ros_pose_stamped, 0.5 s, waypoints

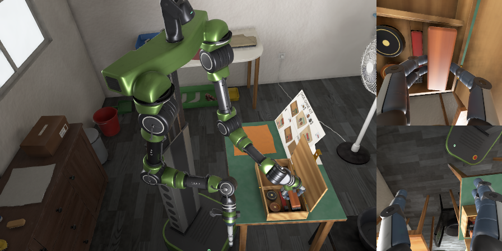R 353 -219 948, 0 0 -100, -50 87 0, 126, tips 0 -75 146, 12 74 147, -12 74 147. L 549 134 869, 13 15 -98, 84 51 19, 38, tips 0 27 145, 12 -28 146, -12 -28 146. Base. Camera 617 -752 2151, -45 58 -67, 84 53 -11
right_pose: {position: {x: 0.3528, y: -0.2194, z: 0.9484}, orientation: {x: 0.258, y: -0.966, z: 0.000, w: 0.000}}
right_gripper: {position: 0.1261}
right_thumb: {thumb_x: 0.0000, thumb_y: -0.0749, thumb_z: 0.1456}
right_index: {index_x: 0.0115, index_y: 0.0737, index_z: 0.1467}
right_middle: {middle_x: -0.0115, middle_y: 0.0737, middle_z: 0.1467}
left_pose: {position: {x: 0.5495, y: 0.1345, z: 0.8687}, orientation: {x: 0.484, y: 0.869, z: 0.096, w: 0.023}}
left_gripper: {position: 0.0381}
left_thumb: {thumb_x: 0.0000, thumb_y: 0.0272, thumb_z: 0.1446}
left_index: {index_x: 0.0115, index_y: -0.0280, index_z: 0.1463}
left_middle: {middle_x: -0.0115, middle_y: -0.0280, middle_z: 0.1464}
base: {forward: 0.0000, left: 0.0000, turn_left: 0.000}

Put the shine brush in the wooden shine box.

right_pose: {position: {x: 0.3526, y: -0.2194, z: 0.9484}, orientation: {x: 0.258, y: -0.966, z: 0.000, w: 0.000}}
right_index: {index_x: 0.0115, index_y: 0.0736, index_z: 0.1468}
right_middle: {middle_x: -0.0115, middle_y: 0.0736, middle_z: 0.1468}
left_pose: {position: {x: 0.5526, y: 0.1356, z: 0.8526}, orientation: {x: 0.486, y: 0.869, z: 0.096, w: 0.020}}
left_gripper: {position: 0.0232}
left_thumb: {thumb_x: 0.0000, thumb_y: 0.0063, thumb_z: 0.1377}
left_index: {index_x: 0.0115, index_y: -0.0107, index_z: 0.1415}
left_middle: {middle_x: -0.0115, middle_y: -0.0102, middle_z: 0.1415}
